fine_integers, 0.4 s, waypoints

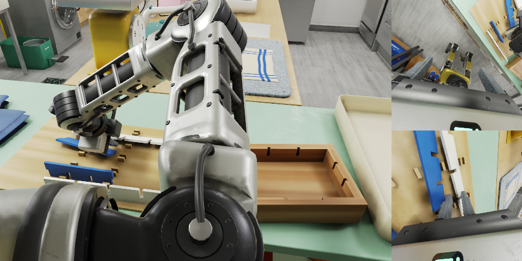R 542 -82 43, 62 -18 -76, 73 -22 65, 22. L 260 169 356, 0 0 -100, 29 -96 0, 110. Camera -95 -202 505, 81 -10 -58, -12 -99 1
54237,-8244,4322,20214,15058,5578,2200,25978,16943,35555,31030,4649,14,11000

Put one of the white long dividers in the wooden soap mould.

56072,-8903,2985,20220,15064,5571,2200,25986,16941,35554,31032,4648,8,11000
